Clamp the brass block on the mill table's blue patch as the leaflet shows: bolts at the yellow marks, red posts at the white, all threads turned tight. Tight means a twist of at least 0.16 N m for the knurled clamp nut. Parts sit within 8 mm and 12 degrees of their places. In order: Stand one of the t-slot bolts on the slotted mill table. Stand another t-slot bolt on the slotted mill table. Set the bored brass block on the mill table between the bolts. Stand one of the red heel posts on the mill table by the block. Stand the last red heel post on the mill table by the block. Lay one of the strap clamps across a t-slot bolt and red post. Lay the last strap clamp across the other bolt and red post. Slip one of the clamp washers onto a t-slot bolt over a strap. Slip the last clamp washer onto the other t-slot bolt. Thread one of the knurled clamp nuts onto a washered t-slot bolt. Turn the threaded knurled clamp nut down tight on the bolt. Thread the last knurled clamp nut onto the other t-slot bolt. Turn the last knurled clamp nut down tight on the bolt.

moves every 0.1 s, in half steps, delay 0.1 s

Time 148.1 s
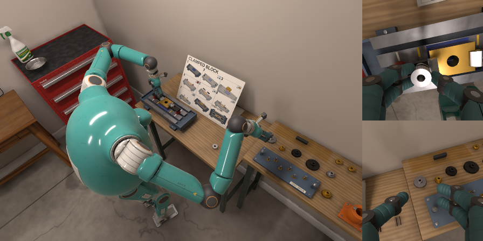C551 R570708394560572534549500413042t500470645i512529646m488529647e504711324 L438733495500600500544500410021t500519645i512481646m488481646e372670529

L499500498500596500500
L499500498500606500500
L500500500500608500500e500492500
L498500501500610500500
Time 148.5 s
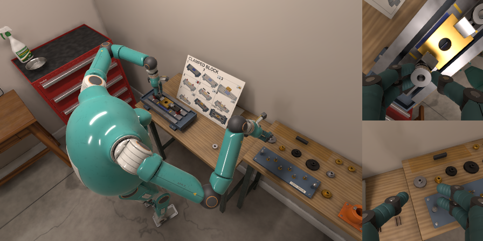C551 R570708394560572534549500413042t500470645i512529646m488529647e504711324 L438733495500600500472500404021t500519645i512481646m488481646e372670529

L498500501500608500500
L498500501500608500500
L498500501500608500500
L500500503500608500500
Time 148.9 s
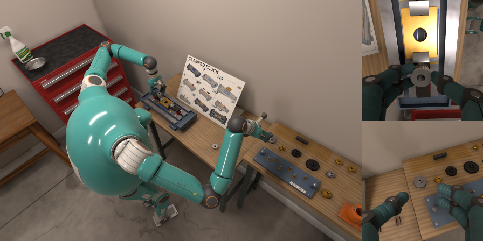C551 R570708394560572534549500413042t500470645i512529646m488529647e504711324 L438733495501600500412501453021t500519645i512481646m488482646e371670529

L501500502500608500500
L501500502500608500500e502494499
L501500502500608500500
L500500503500610500500
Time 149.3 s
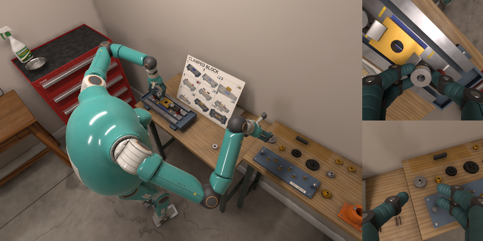C551 R570708394560572534549500413042t500470645i512529646m488529647e504711324 L438733496501600500405501531021t500519645i512481646m488482646e371669529

L501500502500608500500
L501500502500608500500
L501500502500608500500
L500500500500608500500
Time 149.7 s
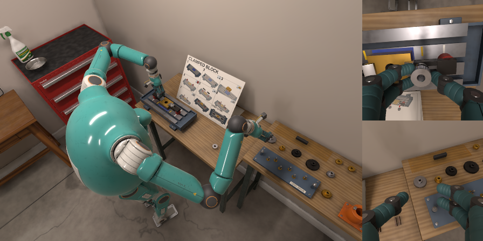C551 R570708394560572534549500413042t500470645i512529646m488529647e504711324 L438733496501600499455501589021t500519645i512481646m488482646e371669529

L502500499501608502500e506494501
L502500499500608500500
L503500500500608500500
L500500500500608500500
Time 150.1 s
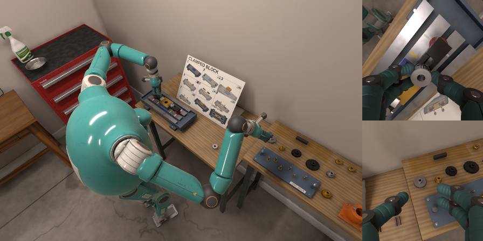C551 R570708394560572534549500413042t500470645i512529646m488529647e504711324 L438734496500600499533501594021t500519645i512481646m488482646e372668529

L502500499500608500500
L502500499500608500500
L502500499502610499500
L500500500502610499500e500492500
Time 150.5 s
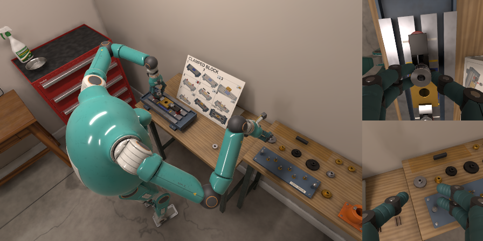C551 R570708394560572534549500413042t500470645i512529646m488529647e504711324 L439734496500600500591500542021t500519645i512481646m488481646e372669529

L500500500500608500500
L502500499500608500500
L502500499500584500500t500492497i500506498m500506498
L500500500500544500500t500501500i500501500m500501500
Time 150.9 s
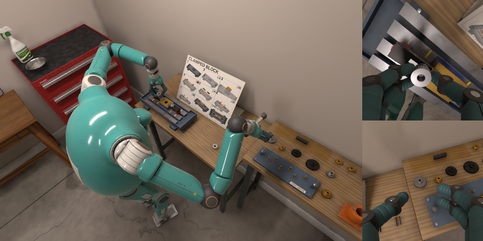C551 R570708394560572534549500413042t500470645i512529646m488529647e504711324 L439734495500600500596500471021t500519645i512481646m488481646e372668529

L500500500500488500500t500501500i500499500m500499500
L500500500500432500500t500502500i500497500m500497500
L501500502500400500500t500502500i500496500m500496500
L500500503500390500500t500502500
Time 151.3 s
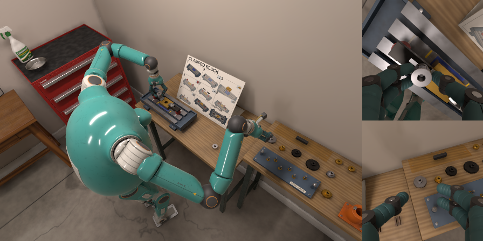C551 R570708394560572534549500413042t500470645i512529646m488529647e504711324 L439734495500600500600500508027t500522645i512478646m488478647e372669529

L498502501500388500500i500499500e497496500
L498502501500386500500t500501500m500499500
L498500501500388500500t500501500
L498500501500388500500t500501500
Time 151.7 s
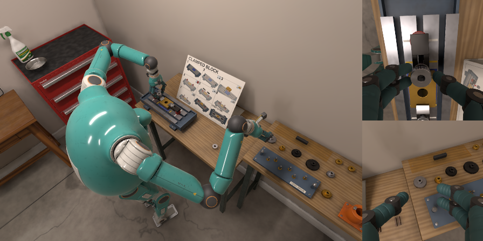C551 R570708394560572534549500413042t500470645i512529646m488529647e504711324 L438734496500600499562500579030t500524645i512477646m488477647e372668529

L498500501500388500500t500501500i500499500
L500500500500386500500t500501500
L500500500500388500500e500496500
L499500498500388500500
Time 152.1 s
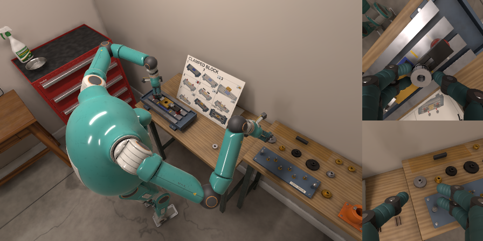C551 R570708394560572534549500413042t500470645i512529646m488529647e504711324 L438734496500600499484501599032t500525645i512476646m488476647e371669529

L497498500500386500500
L497500500500388500500
L499500498500388500500
L500500497500388500500
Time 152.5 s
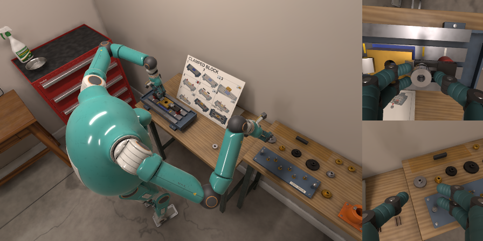C551 R570708394560572534549500413042t500470645i512529646m488529647e504711324 L438734496501600500416501555032t500525645i512476646m488476647e371669529

L500500500500386500500e503498500
L500500500500388500500
L499500498500388500500
L500498497500388500500
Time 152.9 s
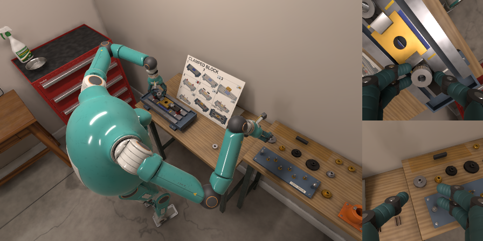C551 R570708394560572534549500413042t500470645i512529646m488529647e505711324 L438734495501600500403501475032t500525645i512476646m488476647e371669529

L500500497500386500500
L502500499500386500500e502498499
L502500499500388500500
L502500499500388500500
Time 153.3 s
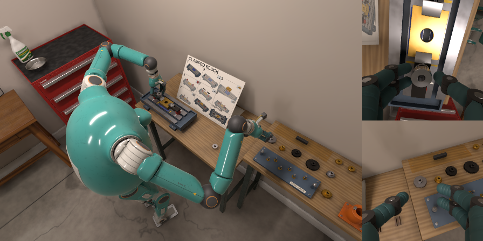C551 R570707394560572534549500413042t500470645i512529646m488529647e504711324 L438733495501600500453500412032t500525645i512476646m488476647e372669529

L500504500500386500500
L501500502500388500500
L503500500500388500500
L503500500500388500500e501496502
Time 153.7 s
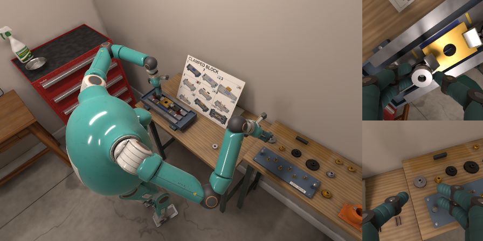C551 R570708394560572534549500413042t500470645i512529646m488529647e504711324 L438734495500600500534500406032t500525645i512476646m488476647e372671529

L500500500500412500500t500495500i500505500m500505500
L500498500500454500500
Lt500495500i500505500m500505500
Lt500499500i500505500m500506500
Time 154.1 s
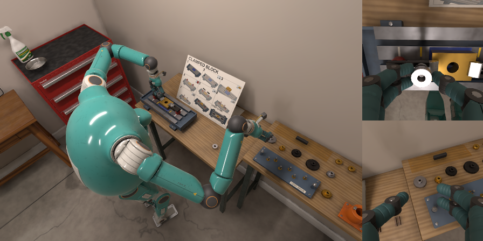C551 R570708394560572534549500413042t500470645i512529646m488529647e504711324 L438734495500600499568499427025t500521646i512480647m488480647e372670529

L500500500500500500500i500501500m500501500
Lt500493498i500504499m500505498
Lt500486495i500508497m500509496
L500502500500524500500t500482493i500512496m500513495
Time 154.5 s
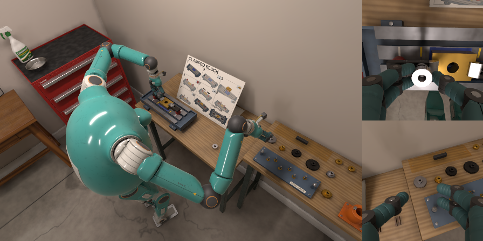C551 R570708394560572534549500413042t500470645i512529646m488529647e504711324 L438734495500600499568500427022t500520646i512481647m488481647e372670529

L500500500500568500500
L499500498500602500500i500512496
L499500498500612500500
L497500500500612500500
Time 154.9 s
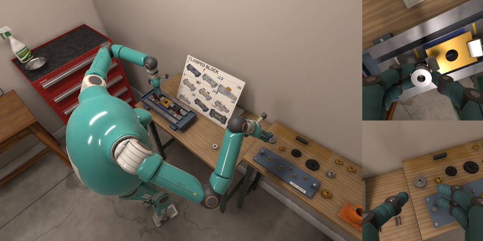C551 R570708394560572534549500413042t500470645i512529646m488529647e504711324 L438734495500600500512500401021t500519645i512481646m488481647e372670529

L498500501499614498500
L498500501500612500500
L498500501500612500500e500492500
L498500501500612500500
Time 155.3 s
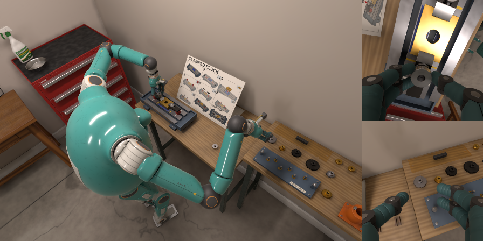C551 R570708394560572534549500413042t500470645i512529646m488529647e504711324 L438734495501600500434500425021t500519645i512482646m488481647e371670529

L498500501500612500500
L500500503500612500500
L500500503500612500500
L500500503500614500500
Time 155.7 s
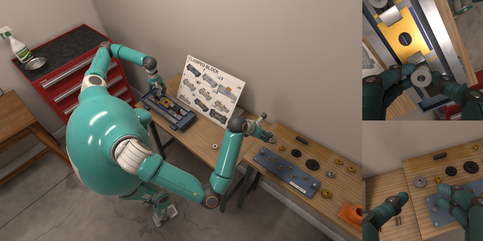C551 R570708394560572534549500413042t500470645i512529646m488529647e504711324 L438734495501600500400501497021t500519645i512482646m488481647e371670529

L500500503501614502500
L500500503501614502500e502492499
L501500502500614500500
L501500502500612500500
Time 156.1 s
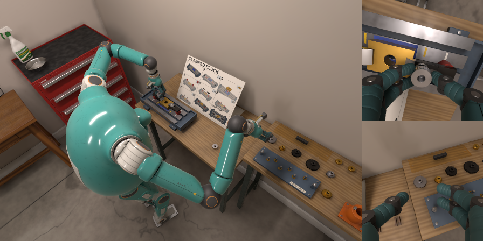C551 R570707394560572534549500413042t500470645i512529646m488529647e504711324 L438734496501600500431501572021t500519645i512482646m488481647e371668529

L501502502500612500500
L501500502500614500500
L501500502500612500500
L502500499500612500500
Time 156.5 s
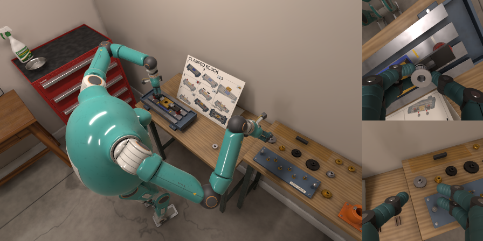C551 R570708394560572534549500413042t500470645i512529646m488529647e504711324 L438734496501600499506501600021t500519645i512482646m488481647e371669529

L502500499500614500500e506494501
L502500499500614500500
L502500499502612499500
L500500500502612499500
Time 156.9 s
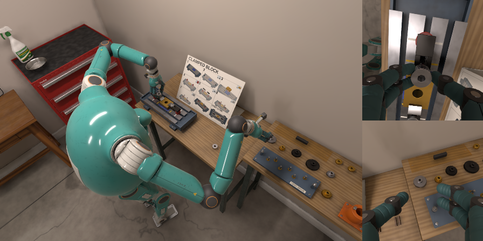C551 R570708394560572534549500413042t500470645i512529646m488529647e505711324 L438734496500600500578500563021t500519645i512482646m488481647e371668529

L500500500500614500500
L502500499500612500500
L500500497500614500500
L499500498500588500500t500492497i500506498m500507498
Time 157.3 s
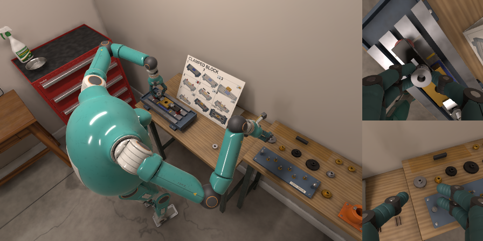C551 R570708394560572534549500413042t500470645i512529646m488529647e504711324 L438734496500600500599499485021t500519645i512482646m488481647e372669529

L500500500500544500500t500501500i500501500m500501500
L500500500500488500500t500501500i500498500m500498500e500492500
L500500500500432500500t500502500i500497500m500497500
L500500503500400500500t500503500i500496500m500496500
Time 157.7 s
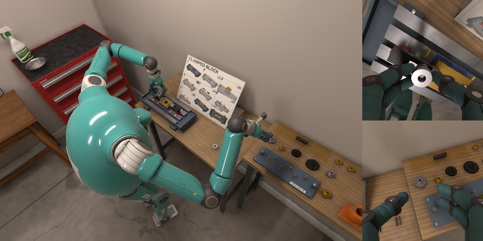C551 R570708394560572534549500413042t500470645i512529646m488529647e504711324 L438734496500600500599499488025t500522645i512480647m488479647e372668529

L500500503500388500500
L500500503500386500500i500498500
L500500500500388500500
L500500500500388500500i500499500
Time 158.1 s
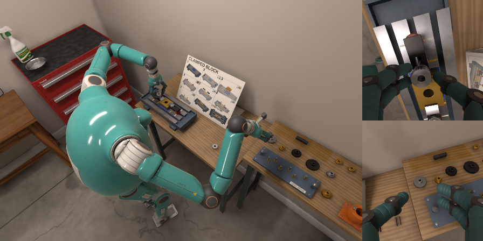C551 R570708394560572534549500413042t500470645i512529646m488529647e504711324 L438734496501600500576500565031t500524645i512477647m488477647e371669529

L498500501500388500500t500501500e497496500
L498500501500386500500
L498500501500388500500
L497502500500388500500
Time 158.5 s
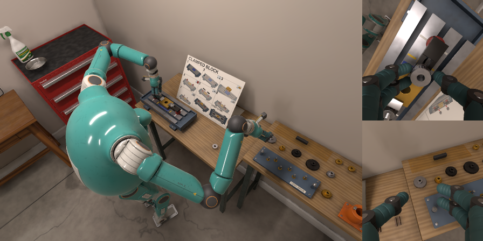C551 R570708394560572534549500413042t500470645i512529646m488529647e504711324 L438734496501600500503500600032t500525645i512476647m488477647e371669529

L499500498500388500500
L499500498500388500500e500496500
L499500498500388500500
L500498500500388500500
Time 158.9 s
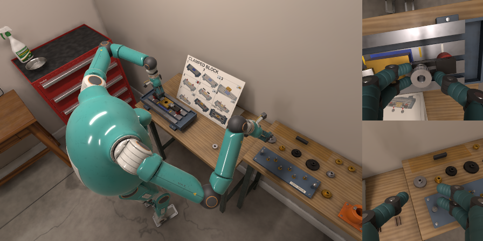C551 R570708394560572534549500413042t500470645i512529646m488529647e504711324 L438734496501600500429500571032t500525645i512476647m488477647e371669529

L499500498500386500500
L499500498500388500500
L499500498500388500500
L500500500500386500500e500498500
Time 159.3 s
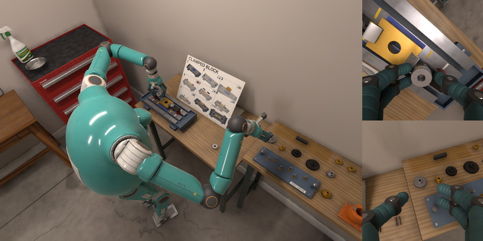C551 R570708394560572534549500413042t500470645i512529646m488529647e504711324 L437734496500600500400500494032t500525645i512476647m488477647e371670529

L502500499500388500500
L502500499500388500500
L500500497500388500500
L500500500500388500500
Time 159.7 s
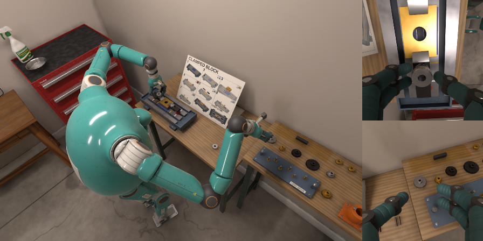C551 R570708394560572534549500413042t500470645i512529646m488529647e504711324 L438734495500600500437500422032t500525645i512476647m488477647e371670529

L500500500500388500500e500498500
L502500499500388500500
L503500500502388499500
L503502500500388500500
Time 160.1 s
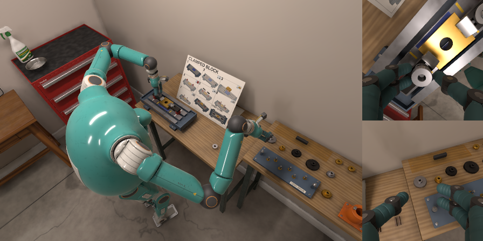C551 R570708394560572534549500413042t500470645i512529646m488529647e504711324 L438734495500600500514500401032t500525645i512476647m488477647e371670529

L502500499500386500500
L500500500500412500500t500495500i500505500m500506500
L500500500500458500500
L500500500500488500500t500495500i500505500m500506500
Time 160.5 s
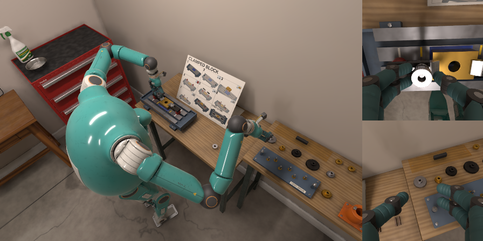C551 R570708394560572534549500413042t500470645i512529646m488529647e504711324 L438734495500600500568499427026t500522646i512479647m488480647e371671529

Lt500499500i500505500m500501500
Lt500497499i500502499m500503499
Lt500491497i500506498m500508497
Lt500484494i500510496m500512495
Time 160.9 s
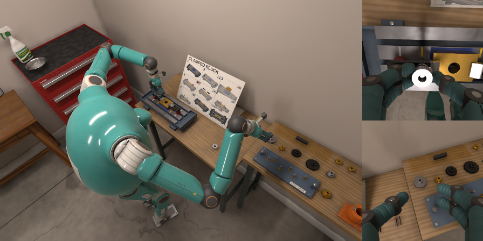C551 R570708394560572534549500413042t500470645i512529646m488529647e504711324 L438734495500600500568500427023t500521646i512481647m488481647e371671529

L500500500500524500500t500483493i500512496m500513495e500492500
L500500500500568500500m500513496
L500498500500600500500
L497500500500612500500
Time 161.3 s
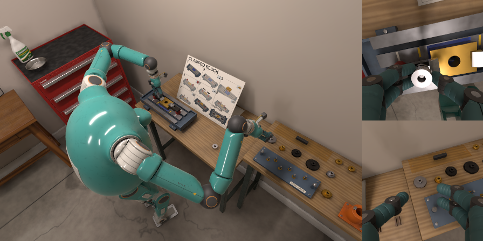C551 R570708394560572534549500413042t500470645i512529646m488529647e504711324 L438734495500600500532500405021t500520645i512482646m488482647e372670529

L497500500500614500500t500485494m500514495
L498500501500614500500
L500500500500612500500
L498500501500612500500e498492501
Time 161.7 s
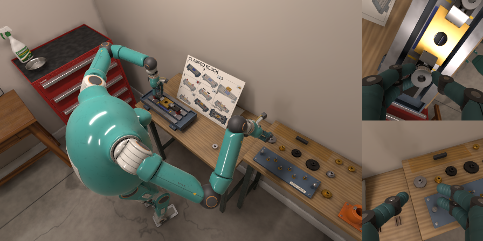C551 R570708394560572534549500413042t500470645i512529646m488529647e504711324 L438734495500600500452500412021t500520645i512482646m488482647e371671529

L498500501500612500500
L498500501498614501500
L498498501498612501500
L500500503500612500500
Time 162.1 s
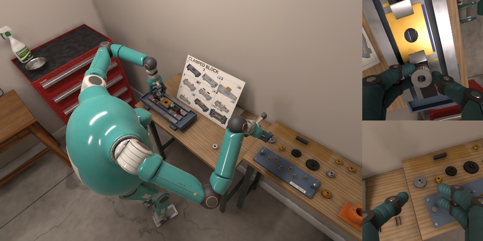C551 R570708394560572534549500413042t500470645i512529646m488529647e504711324 L437734496500600499403500476021t500520645i512482646m488482647e371670529

L500500503500614500500
L500500500500614500500
L500500500500612500500e502492499
L501500502500612500500
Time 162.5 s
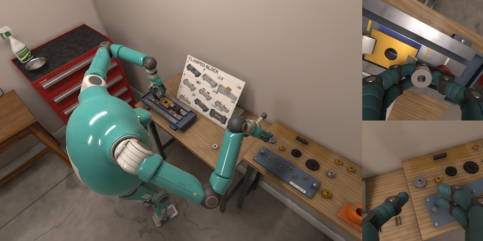C551 R570708394560572534549500413042t500470645i512529646m488529647e504711324 L438734496501600499417501556021t500520645i512482646m488482647e371669529

L501498502501614502500
L501500502501612502500
L501500502500612500500
L501500502500612500500
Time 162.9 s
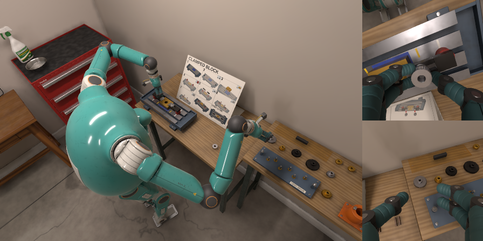C551 R570708394560572534549500413042t500470645i512529646m488529647e504711324 L438734496500600499485501599021t500520645i512482646m488482647e371669529

L503500500500614500500
L503500500500614500500
L502500499500614500500e503492500
L502500499500612500500
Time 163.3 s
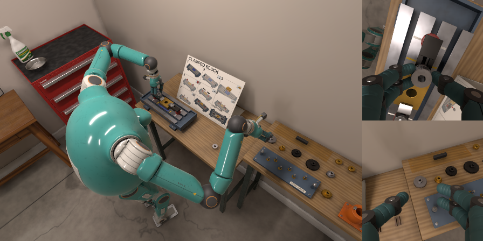C551 R570708394560572534549500413042t500470645i512529646m488529647e504711324 L438734496500600499563500578021t500520645i512482646m488482647e371669529

L502498499502612499500
L502498499502614499500
L500500500500614500500
L499500498500612500500
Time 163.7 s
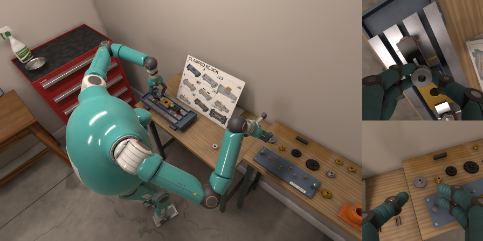C551 R570708394560572534549500413042t500470645i512529646m488529647e504711324 L438734496500600500600500506021t500520645i512482646m488482647e372668529

L500500497500588500500t500492498i500506498m500507498
L502500499500544500500t500501500i500501500m500501500
L500498500500488500500t500501500i500498500m500498500
L501500502500432500500t500502500i500497500m500497500
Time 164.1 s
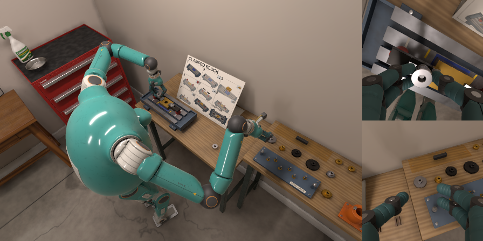C551 R570708394560572534549500413042t500470645i512529646m488529647e504711324 L438734496500600500596500472024t500522645i512481647m488481647e372669529

L500500503500400500500t500502500i500496500m500496500e500494500
L498500501500390500500
L498500501500388500500
L498500501500386500500i500499500m500498500
